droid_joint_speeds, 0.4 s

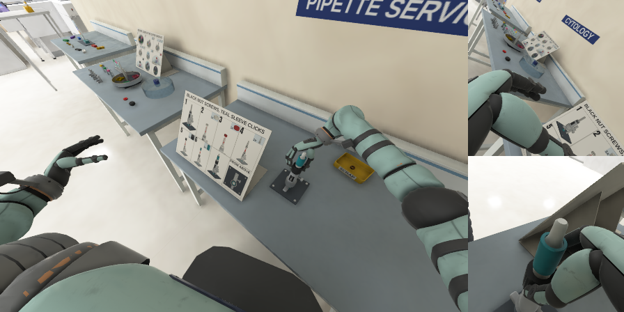R joints 69 25 -48 51 144 -114 -12, 490 -57 162, -48 -4 -87, -7 100 -1, 28, tips 13 19 104, 18 58 105, 3 60 105. L joints -59 32 51 142 92 -16 73, 249 465 329, 86 -50 -9, -49 -87 9, 81, tips 13 10 103, 18 -89 104, 3 -89 105. Torso joints 281. Base. Camera 111 30 624, 59 24 -77, 34 -94 -3

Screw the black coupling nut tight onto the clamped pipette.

[-0.58, 0.62, 0.12, 1.39, -1.16, 1.60, 1.14, 0.84, 0.000, 0.000, 0.000, 0.000, 0.000, 0.000, 0.000, 0.000, 0.000, 0.00, 0.00, 0.00, 0.00, 0.00, 0.00, 0.00, 0.00, 0.000, 0.000, 0.000, 0.000, 0.000, 0.000, 0.000, 0.000, 0.000, 0.000, 0.000, 0.000, 0.000]
